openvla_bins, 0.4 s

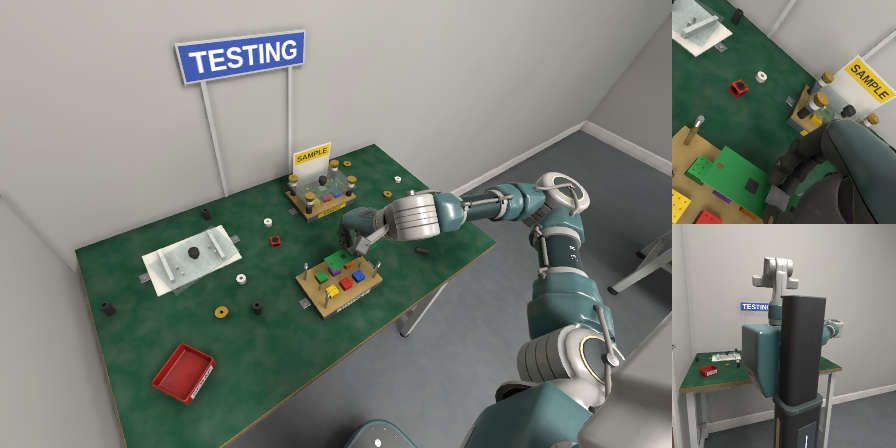R 36 55 707, -11 65 75, -61 -64 46, 15, tips 15 30 124, 23 60 125, 6 60 125, -10 41 58, -22 41 52. Base. Camera 1460, 12 -66 -75

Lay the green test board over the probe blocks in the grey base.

114 159 139 127 131 131 1 128 128 128 128 128 128 128 128 128 128 128 128 128 128 128 128 128 128
